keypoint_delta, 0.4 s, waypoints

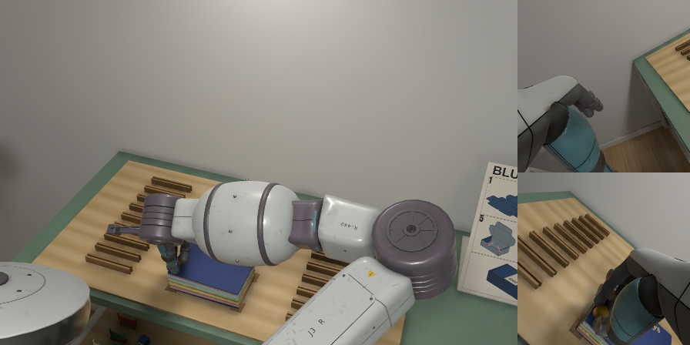R -176 899 861, -1 100 -1, 13 1 99, 14, tips 21 40 153, 34 75 154, 8 73 153. L -709 741 990, 0 100 0, -21 0 -98, 119, tips 21 13 152, 30 -130 154, 6 -130 154. Base. Camera 985, 0 61 80, 100 -1 0

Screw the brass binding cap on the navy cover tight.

R497501500492500524517499481t505522492i498490497m500493497 L499501501501499500501499500 B500500500
